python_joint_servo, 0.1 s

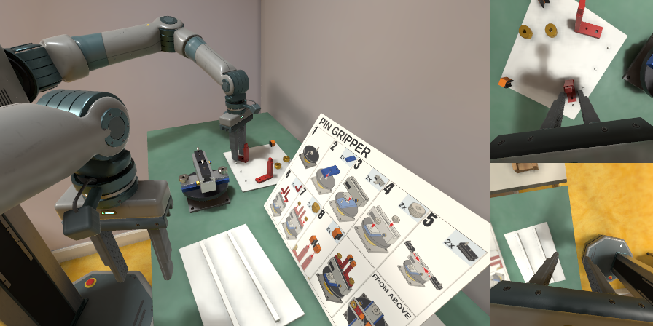R joints 105 48 -102 126 -82 84 -17, 486 -218 148, 0 0 -100, -100 -5 0, 64. L joints 100 50 -118 99 94 -69 14, 609 342 27, 0 0 -100, -54 -84 0, 33. Torso joints 673. Base. Camera 666 -472 519, -4 84 -55, 100 2 -3
right.servo_j([1.828, 0.842, -1.773, 2.200, -1.440, 1.458, -0.290])
right.gripper.move(0.064)
left.servo_j([1.750, 0.874, -2.059, 1.731, 1.632, -1.206, 0.242])
left.gripper.move(0.033)
torso.move(0.673)
base.move(0.000, 0.000, 0.000)

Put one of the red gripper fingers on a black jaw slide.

left.servo_j([1.739, 0.874, -2.061, 1.730, 1.622, -1.194, 0.246])
